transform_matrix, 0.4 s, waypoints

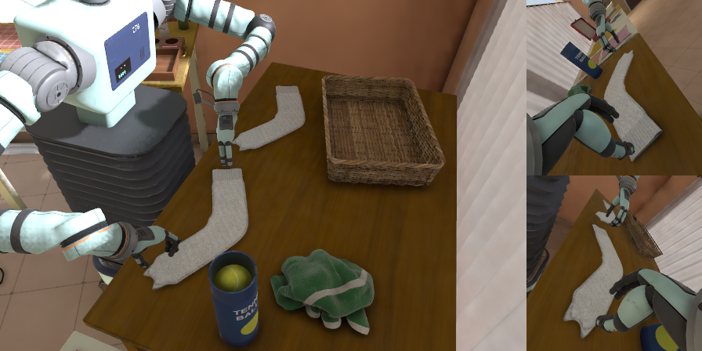R 351 -398 855, 0 0 -100, 55 84 0, 40, tips 13 13 105, 18 66 105, 4 66 105. L 373 -62 853, 0 0 -100, -40 92 0, 45, tips 13 -9 105, 18 -67 106, 4 -68 106. Base. Camera 686 -743 1514, -21 68 -70, 96 29 0
right matrix: -0.838 0.546 -0.002 0.351 0.546 0.838 0.003 -0.398 0.004 0.001 -1.000 0.855; gripper: 0.040; thumb: 0.013 0.013 0.105; index: 0.018 0.066 0.105; middle: 0.004 0.066 0.105
left matrix: -0.918 -0.396 0.003 0.373 -0.396 0.918 -0.003 -0.062 -0.001 -0.004 -1.000 0.853; gripper: 0.045; thumb: 0.013 -0.009 0.105; index: 0.018 -0.067 0.106; middle: 0.004 -0.068 0.106
base: 0.000 0.000 0.000

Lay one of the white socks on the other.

right matrix: -0.838 0.546 -0.002 0.344 0.546 0.838 0.001 -0.398 0.002 0.000 -1.000 0.814; thumb: 0.013 0.013 0.104; index: 0.018 0.065 0.105
left matrix: -0.915 -0.404 0.003 0.373 -0.404 0.915 -0.002 -0.062 -0.002 -0.003 -1.000 0.814; gripper: 0.031; thumb: 0.013 -0.017 0.104; index: 0.018 -0.062 0.105; middle: 0.004 -0.064 0.105
